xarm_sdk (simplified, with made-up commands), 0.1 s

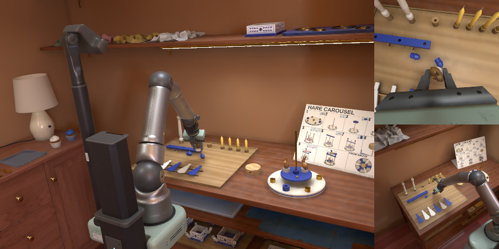R 644 155 869, 44 11 -89, 25 -97 0, 31. Camera -850 -786 1594, 79 53 -32, 52 -85 -10
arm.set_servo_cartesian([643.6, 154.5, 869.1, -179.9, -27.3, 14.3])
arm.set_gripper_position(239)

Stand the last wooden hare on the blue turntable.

arm.set_servo_cartesian([629.8, 103.8, 873.2, -179.6, -26.9, 18.8])
arm.set_gripper_position(162)
